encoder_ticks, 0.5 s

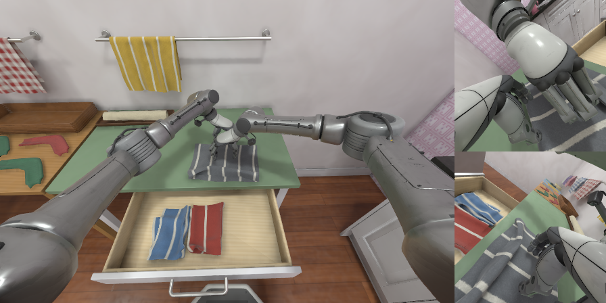R joints 73 35 -80 87 98 -44 -30, 658 11 852, 0 0 -100, 5 100 0, 66, tips 12 10 134, 25 92 135, 6 92 135, -11 92 132. L joints 67 16 -45 49 87 -74 -60, 752 9 857, 0 0 -100, 5 100 0, 66, tips 12 -10 134, 25 -92 136, 7 -92 135, -11 -93 131. Torso joints 727. Base. Head 0 46. Camera 138 0 1427, 69 0 -72, 0 -100 0
2874,2446,1140,3033,3157,1548,1708,66,12,10,134,25,92,135,6,92,135,-11,92,132,2808,2233,1537,2605,3041,1210,1360,66,12,-10,134,25,-92,136,7,-92,135,-11,-93,131,727,0,0,2048,2048,2569

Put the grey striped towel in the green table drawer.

2861,2439,1137,3025,3148,1556,1704,66,12,10,134,25,92,135,6,92,135,-11,93,132,2805,2224,1537,2586,3040,1215,1344,66,12,-10,134,25,-92,136,7,-92,135,-11,-93,131,727,0,0,2048,2048,2569
